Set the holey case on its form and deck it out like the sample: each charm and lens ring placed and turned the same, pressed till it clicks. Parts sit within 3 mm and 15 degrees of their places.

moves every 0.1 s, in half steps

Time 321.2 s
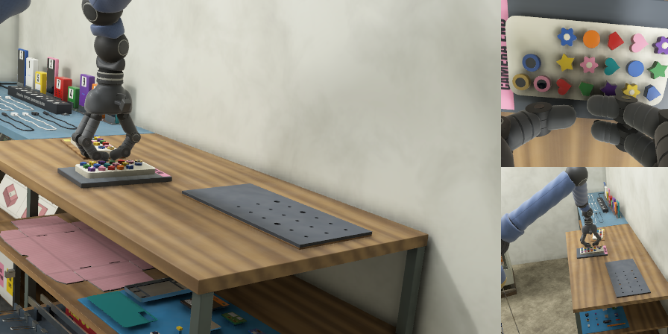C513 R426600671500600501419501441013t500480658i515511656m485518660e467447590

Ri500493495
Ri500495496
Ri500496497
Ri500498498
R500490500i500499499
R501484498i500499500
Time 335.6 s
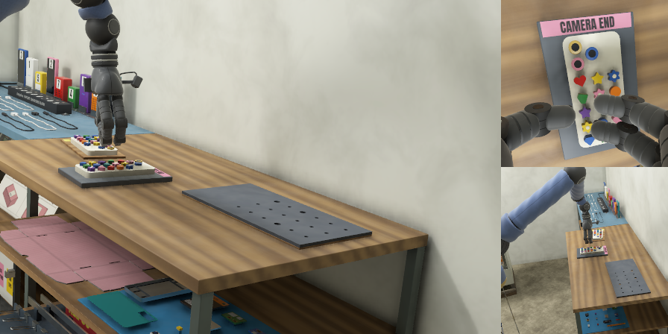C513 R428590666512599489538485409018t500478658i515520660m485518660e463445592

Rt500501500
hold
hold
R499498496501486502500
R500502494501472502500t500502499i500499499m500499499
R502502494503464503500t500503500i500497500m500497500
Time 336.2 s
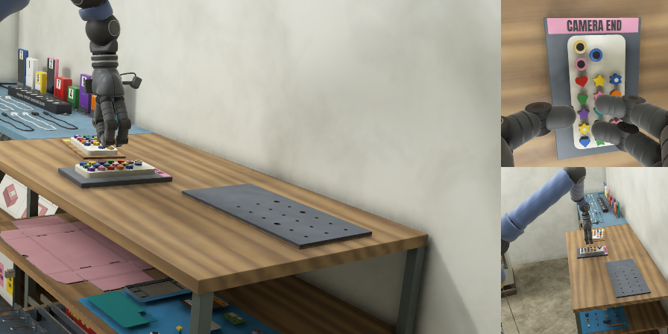C513 R429590666512599491550486414016t500480658i515519660m485518660e463445591

R500502494503462505500t500501500i500499500m500499500
R502502494503462505500i500499500m500499500
R502502494501462504500
R502502494501462504500t500501500i500499500m500499500
R502502494501462504500t500501500
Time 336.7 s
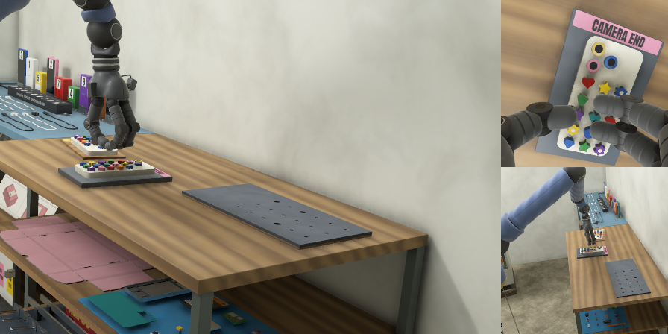C513 R429592665510599496576490436013t500481658i515518660m485517660e466443588

R502502494501462504500
R499502496500462506500t500501500i500499500e515508492
R499502496500462506500m500499500
R502502494501462504500
R502500494499462504500m500500501
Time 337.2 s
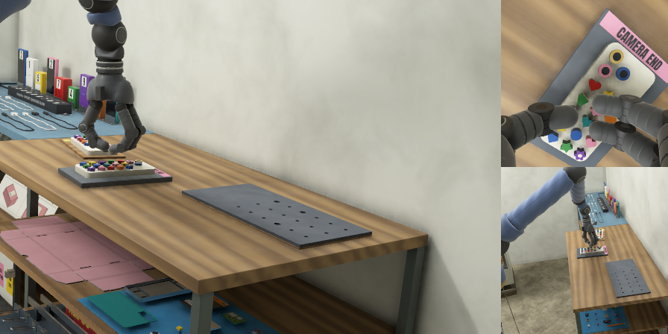C513 R430593664506600499594494466011t500482658i515517660m485516660e468442585

R499502496499462504500m500501500
R501502498499462504500
R501504496498462506500
R501502496496462505500e503508503
R501504496497462503500
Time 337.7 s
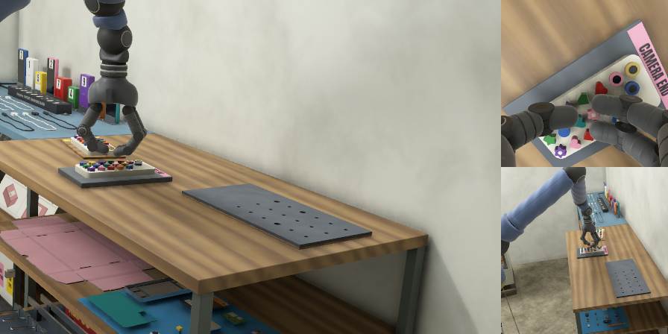C513 R430595664502600498600498501012t500482658i515517660m485517660e469442584

R499504498497462503500e510520507
R497504497497466503500e521532508
R499506498499478502500
R501506498500492500500
hold
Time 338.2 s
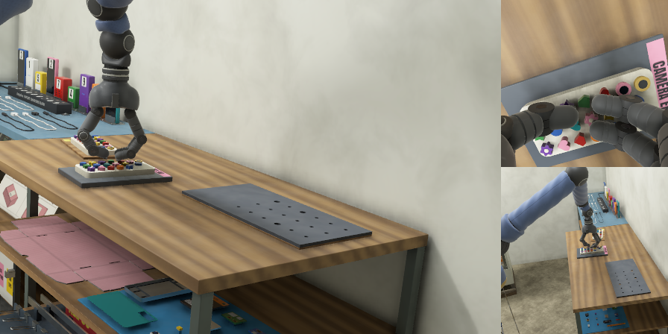C513 R430597664501600497598500521012t500482658i515517660m485517660e471445585

R497498497
hold
hold
R499498498
R499502498
R499502498
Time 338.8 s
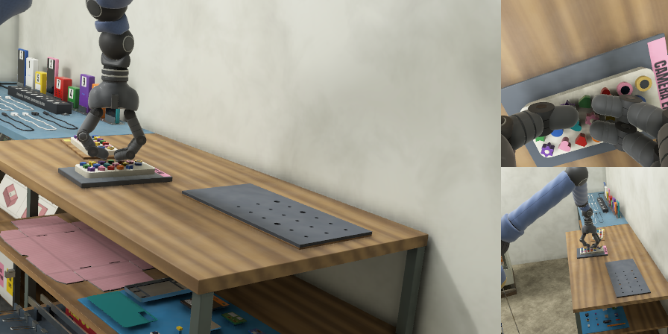C513 R430597664501600497598500521012t500482658i515517660m485517660e471445585

R499502498
R499500498
R499500498
hold
hold
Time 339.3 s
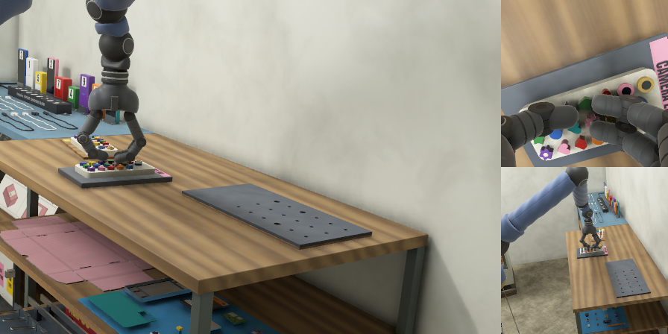C513 R430598664501600497598500521012t500482658i515517660m485517660e471446586

hold
Rt500505500i500496500m500495500
hold
Ri500495500m500495500
Rt500499500i500500501m500495500
Rm500495500
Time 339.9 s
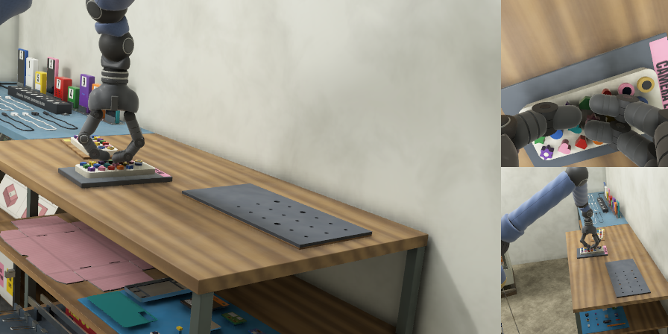C513 R430598664501600497598500521004t500485659i515514661m485510660e471446586

Rt500500499i500499499m500500499
Rt500502499i500498499m500501499
Rm500501500
Ri500498499
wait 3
R499496498
R499494498
R499492498
R499490498
hold
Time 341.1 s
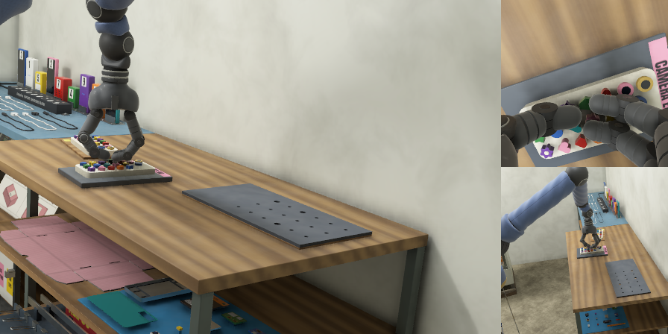C513 R430598664501600497598500521004t500485658i515514660m485510660e471445585

R499492498
hold
hold
hold
R497496497500506500500
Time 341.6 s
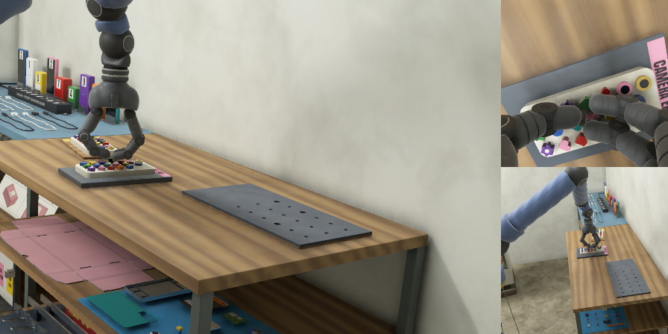C513 R430597664501600497598500521004t500485658i515514660m485510660e471445585

R496496499500512500500
R496496499500520500500
R497496497500526500500e514520502
R497496497500530500500
R497496497502534501500
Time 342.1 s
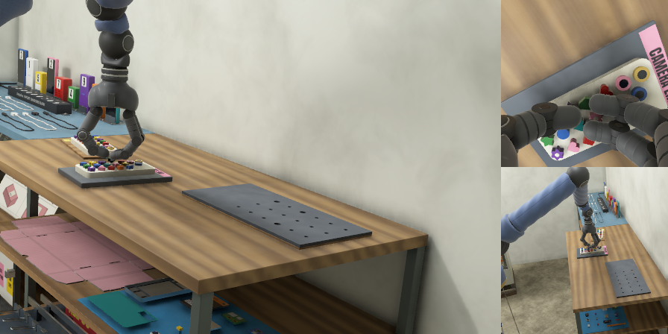C513 R430597664500600497600500502004t500485658i515514660m485510660e473448585

R496496499502536501500
R496496499500536500500
R496496499501536498500
R494496498501536498500
R496496499500536500500
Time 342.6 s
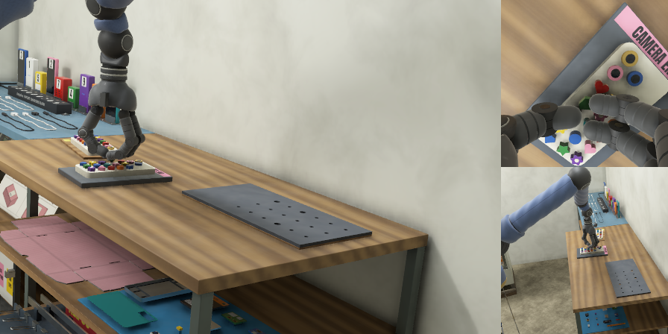C513 R429597664500600498595499469004t500485658i515514660m485510660e475450584

R496498499500536500500
R496498499502536501500
R496496499502536501500
R498494499500536500500
R498496499500536500500e509520505
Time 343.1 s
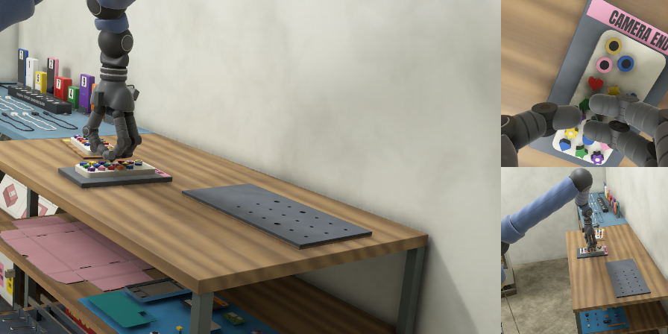C513 R429596664499600498580500440004t500485658i515514660m485510660e478452584

R496498499501536498500
R496498499501536498500
R496496501500536500500
R498496499502536501500
R498496499502534501500
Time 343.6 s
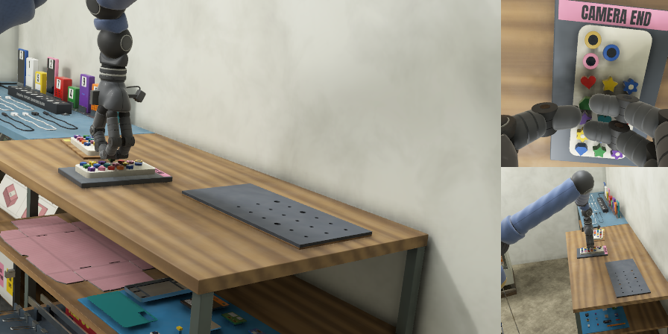C513 R428597665499600499557500418004t500485658i515514660m485510660e480455584

R498496499500536500500
R498498501500536500500
R498498501500536500500e509520505
R498496499501536498500
R500496500501536498500
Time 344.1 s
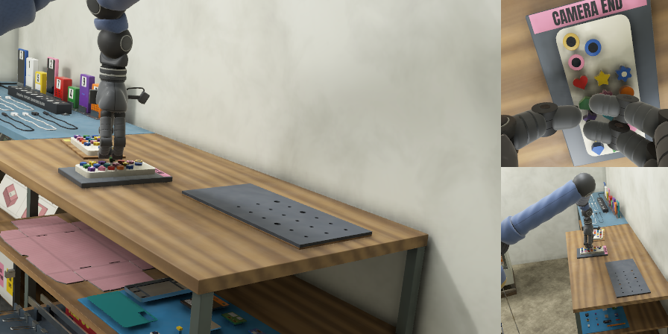C513 R428597666499600499527500404004t500485658i515514660m485510660e481458584

R498496499502534501500
R498498499502536501500
R498498499500536500500
R498496501500536500500
R498496499500532500500
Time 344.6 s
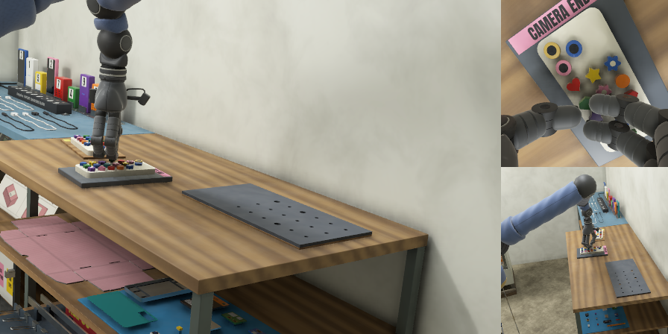C513 R428597666499600500494500400004t500485658i515514660m485510660e482460584

R499498498501526498500
R501498498501518498500
R498498499500512500500e505514504
hold
R499498498500502500500
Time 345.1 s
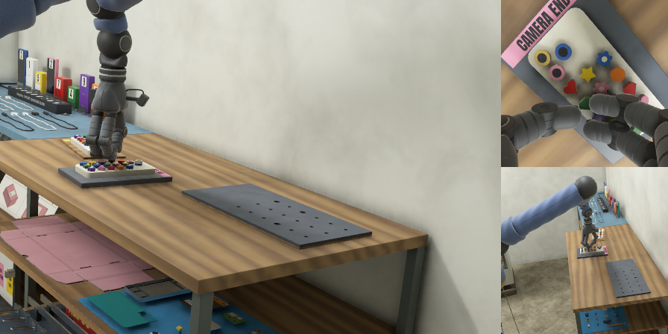C513 R428597666500600500479500402004t500485658i515514660m485510660e483462584

hold
hold
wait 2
R498498499
R498500499
R499500498
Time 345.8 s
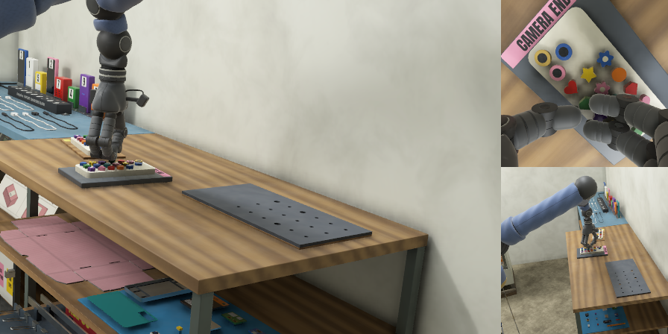C513 R428597667500600500479500402004t500485658i515514660m485510660e483462584

R499500498
R499500498
hold
R499498498
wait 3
R499498498
hold
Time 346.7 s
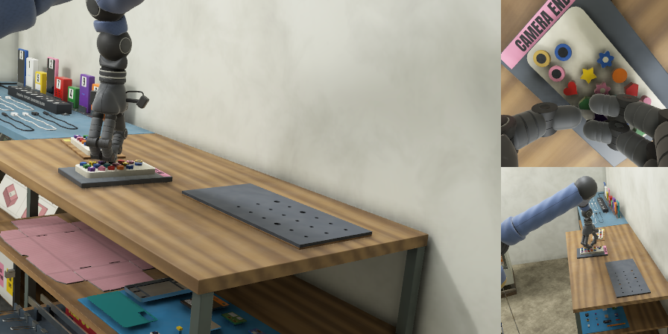C513 R428598667500600500479500402004t500485658i515514660m485510660e483462585

R499498498
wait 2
Rt500501500i500499500
Rt500501500i500499500
Rt500498500i500502500m500502500
Rt500497500i500503500m500503500
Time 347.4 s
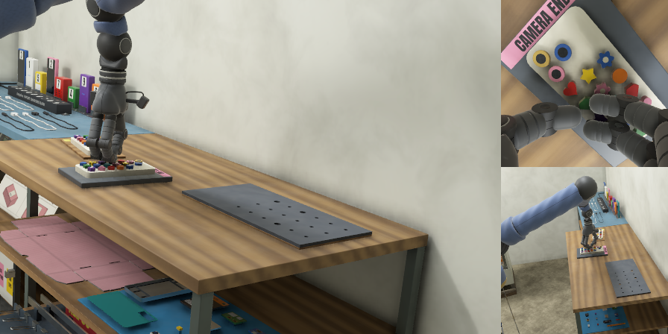C513 R428598667500600500479500402004t500485659i515514661m485510660e483462585

Rt500495500i500505500m500506500
Rm500507500
Ri500503500
hold
hold
